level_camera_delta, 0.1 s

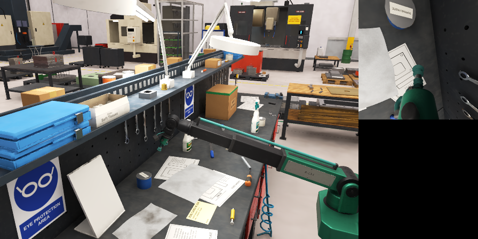R -110 668 1429, -40 91 12, -83 -41 38, 40. Camera 837, 0 32 95, 100 -1 0

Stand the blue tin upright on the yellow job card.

R466512456494500481500
